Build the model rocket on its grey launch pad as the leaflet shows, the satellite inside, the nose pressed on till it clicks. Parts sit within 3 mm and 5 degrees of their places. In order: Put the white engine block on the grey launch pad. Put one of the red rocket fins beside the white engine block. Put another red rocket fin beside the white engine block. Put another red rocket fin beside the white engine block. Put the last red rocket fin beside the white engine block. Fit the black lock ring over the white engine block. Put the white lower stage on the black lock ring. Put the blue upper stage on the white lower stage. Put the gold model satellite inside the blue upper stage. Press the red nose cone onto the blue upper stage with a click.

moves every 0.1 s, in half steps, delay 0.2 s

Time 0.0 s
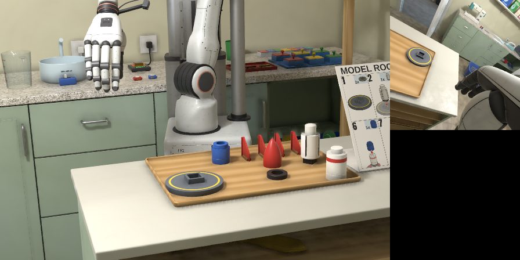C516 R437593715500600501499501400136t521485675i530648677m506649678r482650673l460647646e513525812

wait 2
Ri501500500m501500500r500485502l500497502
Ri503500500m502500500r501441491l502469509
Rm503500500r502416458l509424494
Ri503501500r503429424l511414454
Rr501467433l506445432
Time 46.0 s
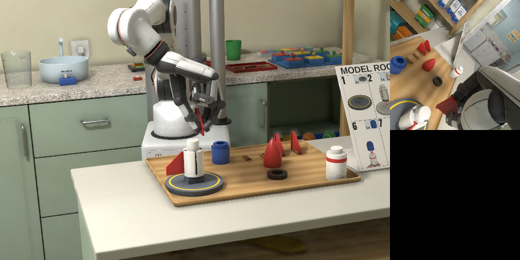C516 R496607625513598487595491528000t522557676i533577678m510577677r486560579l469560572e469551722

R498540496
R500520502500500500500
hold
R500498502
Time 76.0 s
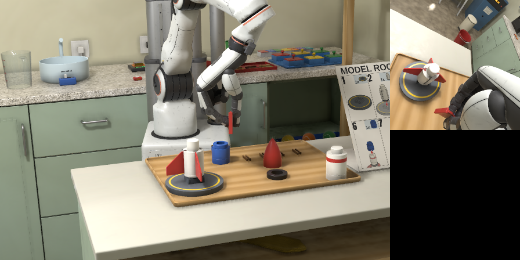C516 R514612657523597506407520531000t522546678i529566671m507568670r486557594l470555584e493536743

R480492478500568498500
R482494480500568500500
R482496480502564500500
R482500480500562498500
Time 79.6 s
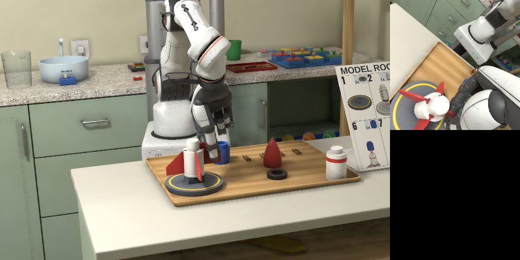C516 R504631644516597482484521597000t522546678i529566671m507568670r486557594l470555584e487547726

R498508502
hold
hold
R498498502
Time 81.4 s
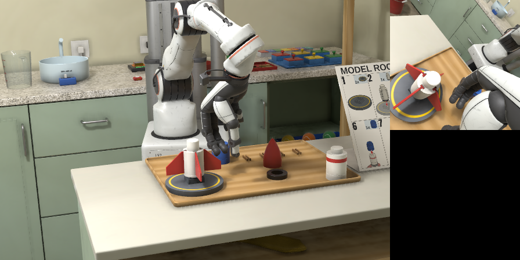C516 R517627646516598494439515578060t521526676i533608678m508606677r486557594l470555584e499551725

R555508509499440510500
R555508511497440508500
R557506510497440508500
R555506511495440509500
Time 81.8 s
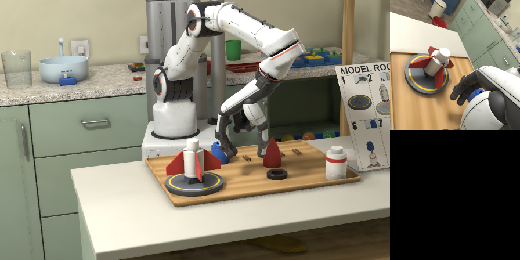C516 R529630648510599502409508542066t521523676i533609678m509610678r486557594l470555584e508551730

R551510509495442509500
R545510510495450507500
R539512510494458505500
R529516507494468503500
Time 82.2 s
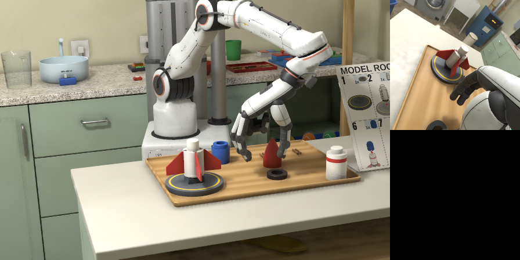C516 R541632649502600503400502497066t521523676i533609678m509610678r486557594l470555584e513547737

R519518506496478500500
R508512503498488500500
R502502502
hold
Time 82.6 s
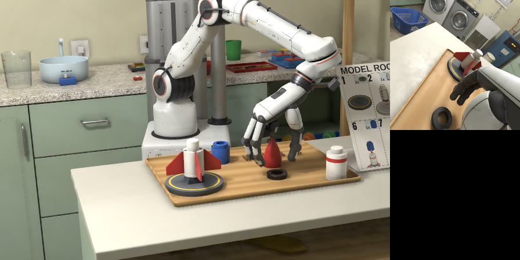C516 R547636651499600501403500475066t521523676i533609678m509610678r486557594l470555584e514545741

hold
R496512500500502498500
R496526500
R498534500500502498500
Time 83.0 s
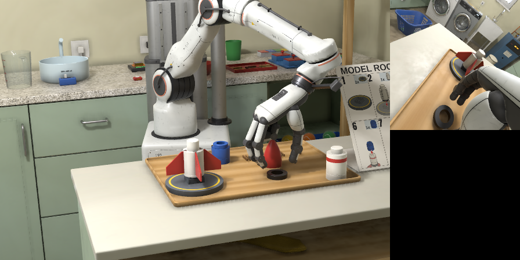C516 R547637650500600500403500475066t521523676i533609678m509610678r486557594l470555584e514545741

R498532500
R498526502
R498518502
R498516502i501501501
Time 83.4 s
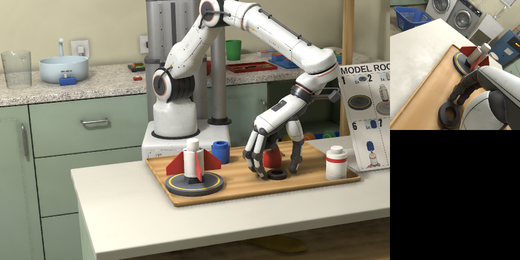C516 R547644650500600500403500476065t521523676i533609677m508609677r486557594l470555584e515547739

Rm501501501
Ri501502501
Rm501502501
R498514502t500503500i500498500m501499501
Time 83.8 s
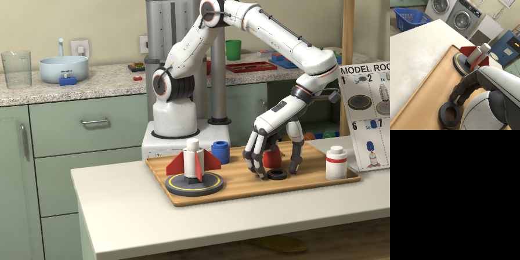C516 R547644650500600499403499476065t521522676i533609678m509609677r486557594l470555584e515547739

R498508502t500505500i500496500m500496501
R498500502
Rt500505500i500496500m500496500
R500500502t500504500i500496500m500495500
Rt500504500i500496500m500495500
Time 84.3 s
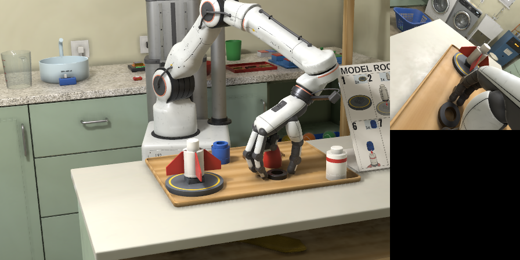C516 R546644650500600500403500476058t522527676i533605678m509607678r486557594l470555584e515547739

Ri500496500m500496500
Rt500504500i500496500m500495500
R498492502t500499500i501500500m500495500
R498476502m500495500
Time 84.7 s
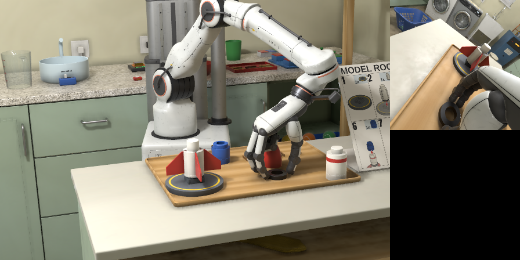C516 R547644650500600500403500476050t522530677i534602678m509601678r486557594l470555584e515547739

R498458502t500504500i500499500m500500499
R498450502t500511498i499496499m500499499r500501496l501501497
R498456502t501516497i499494499m500497498r500500496l501501496
R498476502t501512498i499494499r500500496
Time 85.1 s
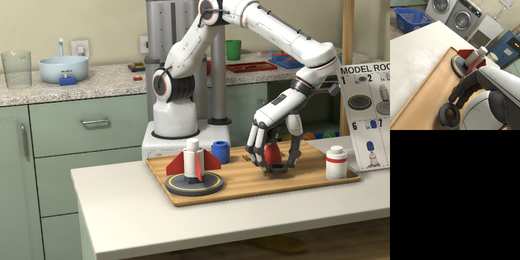C516 R547637650501600500403501476049t522531677i534602678m509600678r486557593l470555584e514545741

Rt501511498i499493499m500494498r500500496l501501496
Rr500500496
Rm500494499r500501496l501501497
R496488500r500501496l500501497
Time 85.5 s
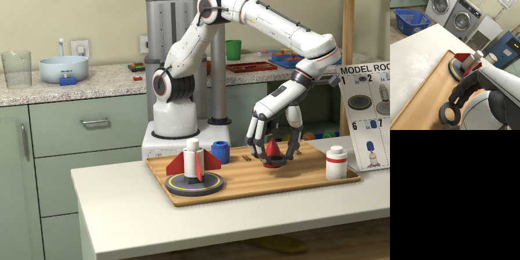C516 R547634650501600500403501476047t521532676i534601678m509600677r486557587l470557578e514544741

R490468499
R474450497498498500500t501512498r500501496l500501497
R451444493498494498500
R431448489498492498500r499501497l500501497
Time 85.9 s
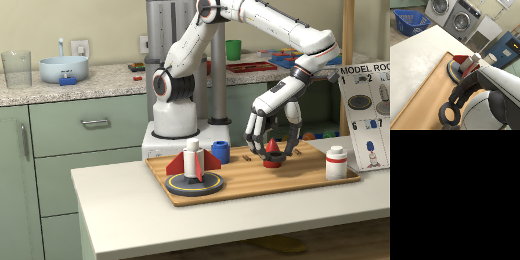C516 R544628650500600500403500475047t521532676i534601678m509600678r486558583l470558575e512542743

R418454484498492500500
R412458483498492500500r499502498
R412460485498492500500
R410460485496492500500
